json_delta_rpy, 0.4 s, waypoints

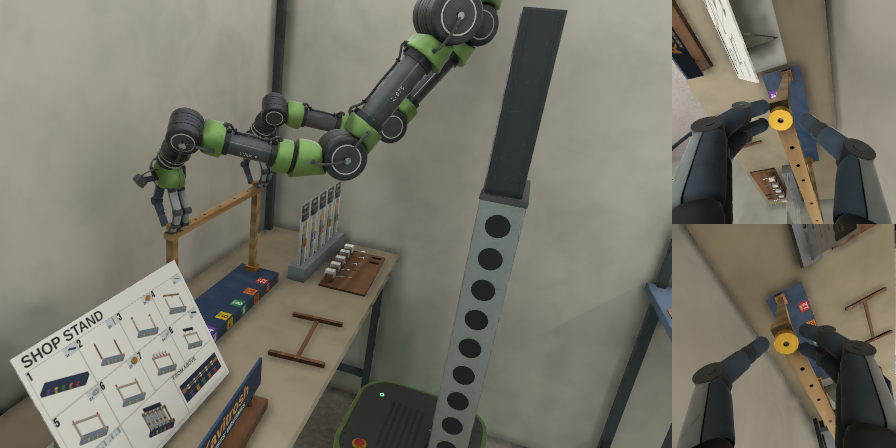R 603 88 335, -4 1 -100, -95 31 4, 32, tips 0 -25 145, 12 25 147, -12 24 146. L 589 516 337, -4 2 -100, 94 -33 -4, 32, tips 0 25 145, 12 -24 146, -12 -24 147. Base. Camera -125 1424 794, 30 -88 -36, -93 -36 10

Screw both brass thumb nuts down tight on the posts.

{"right": {"position": {"x": -0.4, "y": 1.3, "z": -0.6}, "rotation": {"roll": 0.1, "pitch": -0.5, "yaw": 37.9}, "thumb": {"thumb_x": 0.0, "thumb_y": 0.4, "thumb_z": -0.1}, "index": {"index_x": 0.0, "index_y": 0.2, "index_z": -0.1}, "middle": {"middle_x": 0.0, "middle_y": 0.8, "middle_z": -0.1}}, "left": {"position": {"x": -0.6, "y": 0.7, "z": -0.4}, "rotation": {"roll": 0.0, "pitch": -0.5, "yaw": 39.2}, "thumb": {"thumb_x": 0.0, "thumb_y": 0.8, "thumb_z": 0.9}, "index": {"index_x": 0.0, "index_y": -0.2, "index_z": -0.1}, "middle": {"middle_x": 0.0, "middle_y": -0.2, "middle_z": -0.1}}, "base": {"forward": 0.0, "left": 0.1, "turn_left": 0.0}}
